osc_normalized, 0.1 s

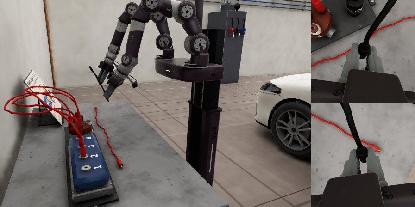R 455 -325 218, 45 9 -89, 50 -85 17, 16. L 478 26 210, 45 -35 -82, -59 -81 2, 17. Base. Camera 686 1167 510, -37 -88 -29, -92 38 2

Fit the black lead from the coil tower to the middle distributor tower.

[0.102, 0.146, -0.002, 0.076, -0.026, 0.012, 0.99, 0.047, 0.056, -0.003, -0.015, -0.032, 0.085, 0.99, 0.000, 0.000, 0.000]
